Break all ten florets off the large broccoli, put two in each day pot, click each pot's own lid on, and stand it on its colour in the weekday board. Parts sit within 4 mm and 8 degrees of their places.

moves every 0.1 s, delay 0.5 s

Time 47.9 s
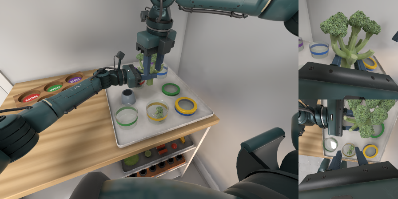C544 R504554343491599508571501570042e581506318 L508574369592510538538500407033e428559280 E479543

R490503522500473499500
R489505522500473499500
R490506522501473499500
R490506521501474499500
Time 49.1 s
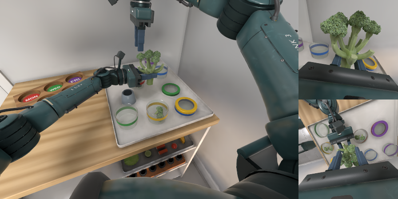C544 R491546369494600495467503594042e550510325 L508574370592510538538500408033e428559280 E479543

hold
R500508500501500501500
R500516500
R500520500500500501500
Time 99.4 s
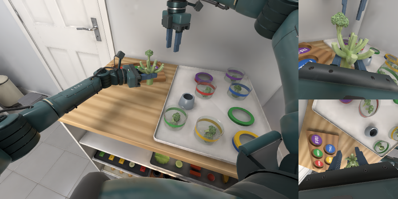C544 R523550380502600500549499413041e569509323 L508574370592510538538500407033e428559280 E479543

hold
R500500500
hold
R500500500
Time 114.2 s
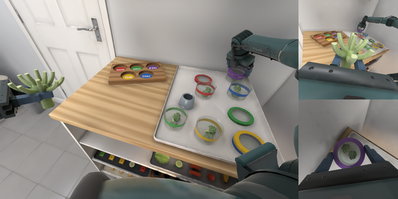C543 R623589403546584529552501414095e603533314 L430558319578520560561500421033e372543214 E479543

hold
hold
hold
R498487496
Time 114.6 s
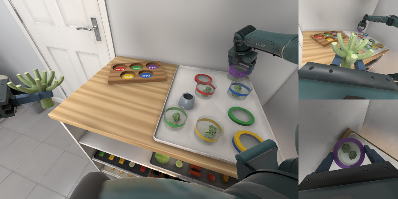C544 R623585403545585528552500414094e602530313 L430558319578521559561500421033e371543213 E479543

R496475493
R495471492
R496477493
R497487496
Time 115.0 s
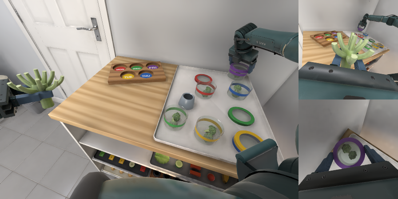C544 R623584403545585527552500414094e603529313 L430558319578521559561500421033e371543213 E479543

hold
hold
hold
hold
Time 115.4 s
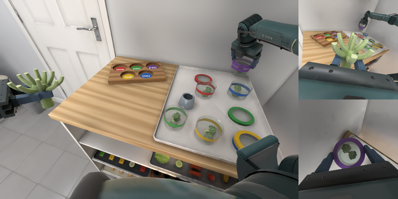C543 R621575400545585528552500414094e605527310 L430558319578521559561500421033e371543213 E479543

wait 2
B501502499
B502503499
B503504498
B504505498
B505506497
B505507497
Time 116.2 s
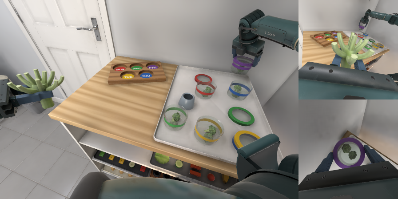C544 R621572399546585528552500414094e606526310 L430558319578521559561500421033e371543213 E479543

B505508496
B506508496
B506508496
B507508496
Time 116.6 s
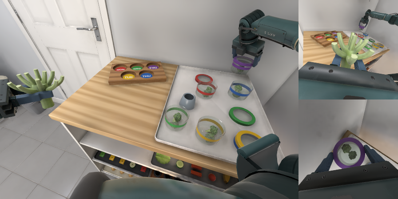C544 R621573399545585528552500414094e606526310 L430558319578521559561500421033e371543213 E479543

B507509496
B506509496
B506509496
B506508497
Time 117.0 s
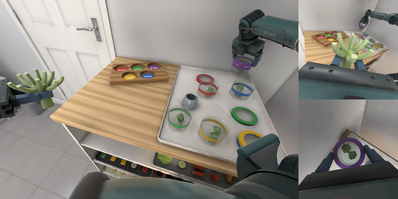C543 R621572399545585528552500414094e606526310 L430558319578521559561500421033e371543213 E479543

B506507497
B505506497
B504506497
B503505498
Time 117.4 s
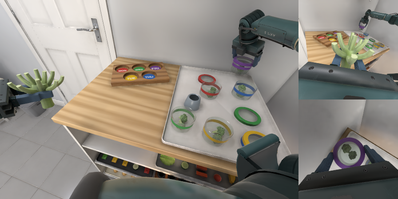C544 R621573399546585528552500414094e606526309 L430558319578521559561500421033e371543213 E479543

B502504498
B502503499
hold
hold
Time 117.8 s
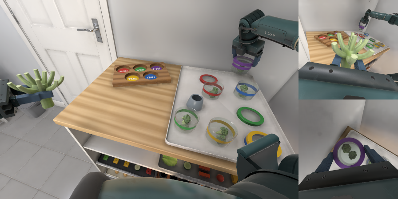C544 R621573399546585528552500414094e606526309 L430558319578521559561500421033e371543213 E479543

hold
B501501499
B502502499
B502503498
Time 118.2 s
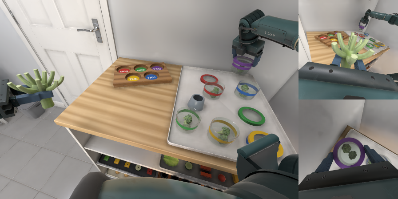C544 R621573399546585528552500414094e606526310 L430558319578521559561500421033e371543213 E479543

B502503498
B502504498
B503504499
B504505498
